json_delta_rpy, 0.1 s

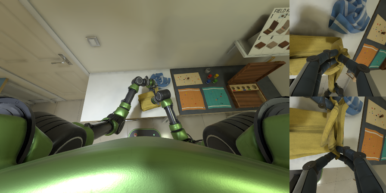R 423 -129 943, 36 -29 -89, 28 -87 40, 0, tips 0 -10 143, 12 3 146, -12 4 146. L 542 -90 944, 11 -38 -92, 28 -87 40, 0, tips 0 7 144, 12 -7 146, -12 -6 147. Base. Head 0 66. Camera 92 -1 1760, 41 0 -91, 0 -100 0

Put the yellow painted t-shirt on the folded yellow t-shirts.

{"right": {"position": {"x": -2.5, "y": 7.4, "z": -5.7}, "rotation": {"roll": -1.3, "pitch": -0.1, "yaw": -0.1}}, "left": {"position": {"x": -2.6, "y": 7.5, "z": -5.8}, "rotation": {"roll": -1.7, "pitch": 0.0, "yaw": -0.1}}}
